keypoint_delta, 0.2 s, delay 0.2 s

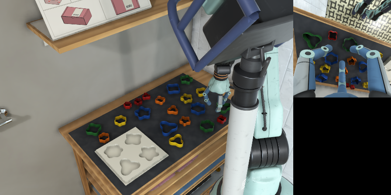R 290 830 992, 0 100 -1, -87 0 -49, 51, tips 0 -37 147, 27 16 146, -27 16 146. Base. Camera 1823, -2 62 79, 100 3 0

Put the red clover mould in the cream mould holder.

R513532504498499495505500507t500505499i500500500m500500500 B500500500
